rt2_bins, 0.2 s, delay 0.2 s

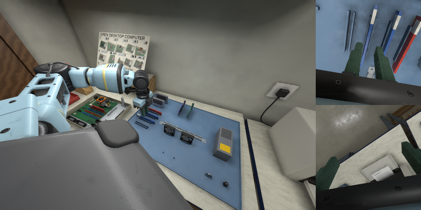R 331 -374 400, 0 0 -100, 0 100 0, 110. L 404 432 76, 0 0 -100, 94 33 0, 22. Base. Head 49 41. Camera 180 63 509, 49 56 -66, 75 -66 0

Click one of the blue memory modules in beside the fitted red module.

0 128 128 128 128 128 128 0 127 128 123 128 128 128 204 128 128 128 128 128
